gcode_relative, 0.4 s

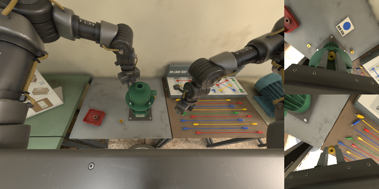R 362 -221 158, 0 -1 -100, 69 -72 1, 22. L 499 68 216, 0 0 -100, 57 -82 0, 22. Base. Head 0 55. Camera 122 -1 669, 57 0 -82, 0 -100 0

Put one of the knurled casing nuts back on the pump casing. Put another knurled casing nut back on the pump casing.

T1 G91 G1 X6.2 Y4.5 Z38.3 A0.2 B-0.1 C-30.3 S0.0
T2 G91 G1 X0.0 Y0.0 Z0.0 A0.0 B0.0 C0.0 S0.0
